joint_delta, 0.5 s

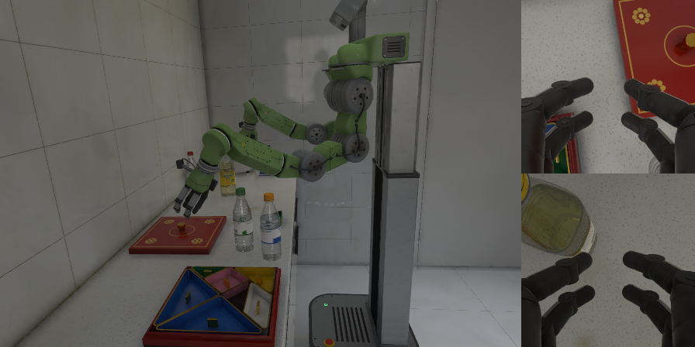R joints -5 -24 95 51 110 133 -92, 529 -246 217, 27 -32 -91, -77 -64 0, 27, tips 18 -22 146, 18 22 146, -18 22 146, -18 -22 146. L joints 32 0 64 55 58 -115 93, 594 418 183, 51 -7 -86, -16 -99 -1, 27, tips 18 22 146, 18 -22 147, -18 -23 146, -18 22 147. Torso joints 707. Base. Camera 226 1329 538, 14 -96 -26, -99 -13 -6

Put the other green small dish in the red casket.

R500498511492500501499500t500500500i500500500m500500500r500500500 L316381527591336572694501t500500500i500499500m500499500r500500500 T497 B500500500
